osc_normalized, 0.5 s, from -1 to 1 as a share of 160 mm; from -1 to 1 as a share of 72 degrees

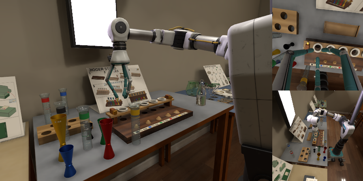R 524 53 146, 0 1 -100, -50 -87 -1, 33, tips 0 -23 200, 20 11 200, -19 11 200. Base. Camera 4 450 308, 71 -67 -21, -69 -72 -3

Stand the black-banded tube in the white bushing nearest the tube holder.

[0.000, 0.036, -0.003, -0.005, 0.000, 0.000, 0.63, 0.000, 0.000, 0.000, 0.000, 0.000, 0.000, 0.000, 0.000, 0.000, 0.064, 0.643, -0.001]
